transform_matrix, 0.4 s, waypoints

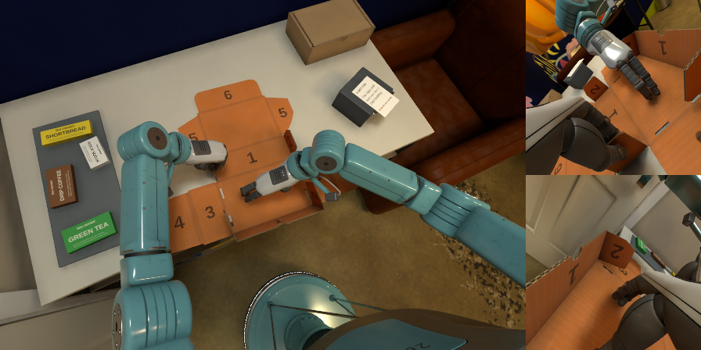R 481 -13 766, 3 2 -100, 19 98 2, 92, tips 15 -7 124, 21 101 125, 5 98 125. L 592 89 800, 6 0 -100, 7 100 0, 0, tips 15 -40 124, 22 -51 125, 4 -52 125. Base. Camera 345 125 1454, 25 -20 -95, -43 -90 8
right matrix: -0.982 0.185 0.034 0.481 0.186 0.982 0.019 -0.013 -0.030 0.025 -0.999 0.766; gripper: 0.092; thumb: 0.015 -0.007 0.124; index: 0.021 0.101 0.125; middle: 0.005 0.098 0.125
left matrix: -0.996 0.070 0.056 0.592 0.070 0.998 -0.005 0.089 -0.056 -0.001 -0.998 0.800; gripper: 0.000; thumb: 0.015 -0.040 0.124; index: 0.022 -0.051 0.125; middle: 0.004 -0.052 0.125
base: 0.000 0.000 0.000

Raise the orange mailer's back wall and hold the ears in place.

right matrix: -0.983 0.185 0.015 0.479 0.185 0.983 -0.012 -0.017 -0.017 -0.009 -1.000 0.753; gripper: 0.078; thumb: 0.015 0.000 0.126; middle: 0.004 0.093 0.127
left matrix: -0.967 0.071 0.246 0.584 0.068 0.997 -0.018 0.091 -0.247 -0.001 -0.969 0.804; gripper: 0.001; thumb: 0.018 -0.068 0.111; index: 0.019 -0.033 0.116; middle: 0.004 -0.043 0.120
